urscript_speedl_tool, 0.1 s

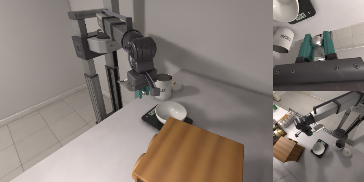R 8 311 465, -2 98 20, -86 8 -51, 22. Base. Camera 550, -2 55 84, 100 4 0

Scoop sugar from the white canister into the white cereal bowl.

speedl(in_tool([-0.004, -0.273, 0.025, 0.08, 0.17, -0.31]), a=5)
rq_move(254)
set_base([0.000, 0.000, 0.00])
